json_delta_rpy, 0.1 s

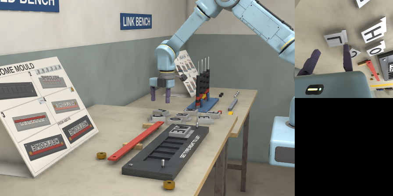R 605 -124 69, 0 0 -100, -94 34 0, 64. Camera 148 1358 383, 34 -92 -19, -94 -34 0

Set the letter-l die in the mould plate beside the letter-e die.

{"arm": {"position": {"x": -0.1, "y": -0.5, "z": -1.1}}}
